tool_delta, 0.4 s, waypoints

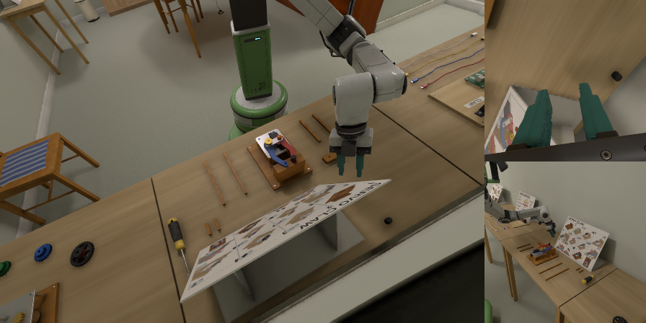R 222 552 327, 12 93 -35, 90 -25 -36, 34. Base. Camera 648, -13 81 57, 99 15 0

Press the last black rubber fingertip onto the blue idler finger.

R465582548497499424500 B500500500
